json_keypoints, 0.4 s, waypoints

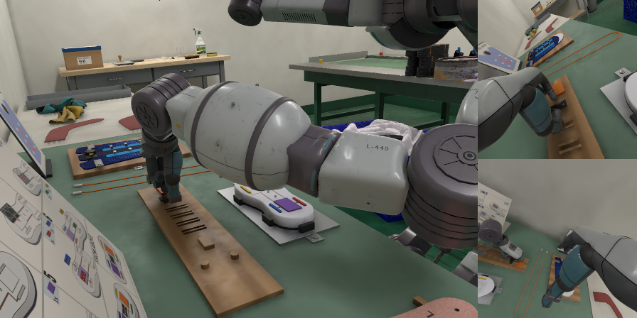R 654 -171 439, 0 0 -100, 100 0 0, 119, tips 21 -14 152, 30 130 154, 6 130 155. L 775 -9 20, 1 -3 -100, -26 97 -3, 13, tips 24 -34 133, 26 -82 135, 8 -54 92. Camera 795 776 351, -21 -92 -32, -97 24 -7
{"right": {"points": [654.2, -171.8, 558.8, 584.9, -171.3, 438.7, 723.9, -171.3, 438.9], "thumb": [21.3, -13.6, 151.9], "index": [30.0, 129.6, 153.6], "middle": [5.7, 130.2, 154.5]}, "left": {"points": [773.1, -6.1, 139.5, 770.3, 6.5, 19.1, 778.9, -25.4, 20.1], "thumb": [24.0, -34.3, 133.0], "index": [25.7, -81.7, 135.3], "middle": [8.0, -53.9, 92.3]}}

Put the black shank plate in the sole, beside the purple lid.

{"right": {"points": [654.0, -171.9, 558.9, 584.6, -171.4, 438.9, 723.6, -171.4, 439.0]}, "left": {"points": [773.0, -6.1, 135.5, 771.0, 4.1, 15.2, 778.3, -23.2, 16.0], "thumb": [24.9, -37.9, 132.1], "index": [26.9, -75.1, 133.3], "middle": [8.5, -54.1, 91.7]}}
